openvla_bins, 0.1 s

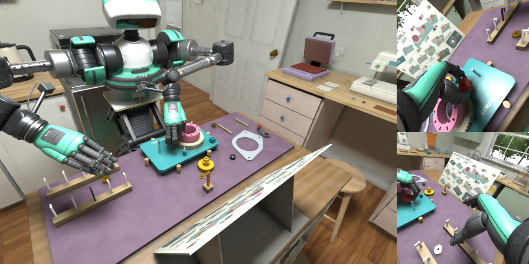R -269 68 549, 32 57 75, 88 11 -46, 96, tips 15 -12 123, 21 104 125, 4 106 126, -13 106 122, -27 101 104. L -103 25 768, -4 82 57, -22 -56 80, 30, tips 15 -25 124, 24 -70 125, 6 -70 125, -10 -43 56, -22 -41 51. Base. Camera 558, 4 -82 -57

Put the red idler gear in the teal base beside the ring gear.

128 128 128 128 128 128 255 128 128 128 128 128 128 128 128 128 128 128 128 128 128 128 128 129 129 128 128 128 41 128 128 128 128 128 128 128 128 128 128 128 128 128 128 128 128 128 128
